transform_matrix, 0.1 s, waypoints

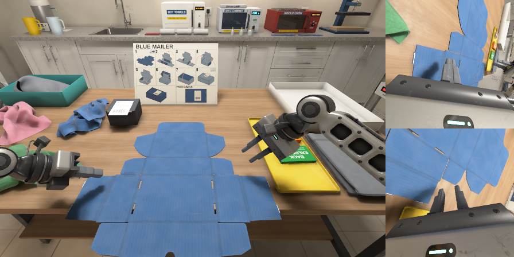R 522 -168 886, 20 48 -85, 69 55 47, 25. L 474 272 855, 45 -59 -67, -3 -76 65, 0. Base. Camera 127 0 1270, 80 0 -59, 0 -100 0
right matrix: -0.695 0.691 0.200 0.522 0.683 0.546 0.485 -0.168 0.226 0.474 -0.851 0.886; gripper: 0.025
left matrix: 0.891 -0.032 0.452 0.474 0.274 -0.756 -0.594 0.272 0.361 0.654 -0.665 0.855; gripper: 0.000
base: 0.000 0.000 0.000

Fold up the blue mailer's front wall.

right matrix: -0.544 0.826 0.145 0.524 0.721 0.373 0.584 -0.168 0.428 0.422 -0.799 0.892; gripper: 0.029
left matrix: 0.894 -0.038 0.447 0.459 0.328 -0.624 -0.709 0.277 0.306 0.780 -0.545 0.860
